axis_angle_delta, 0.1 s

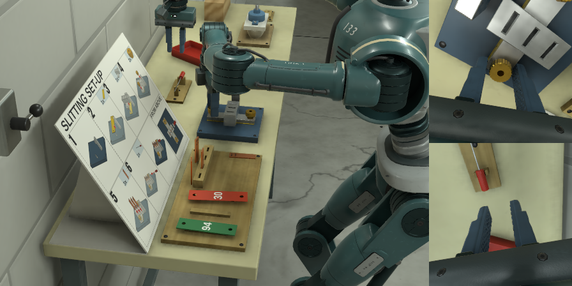R 590 -301 108, 1 0 -100, 100 -1 1, 25. L 443 -64 46, 0 0 -100, -34 94 0, 33. Base. Camera 216 1493 891, 12 -85 -52, -99 -15 1

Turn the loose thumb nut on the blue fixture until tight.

right position: 0.0 0.0 0.0; rotation: -0.79 -0.57 -0.24 0.1
left position: 0.0 0.0 0.0; rotation: 0.00 0.00 1.00 25.5
base: 0.0 0.0 0.0
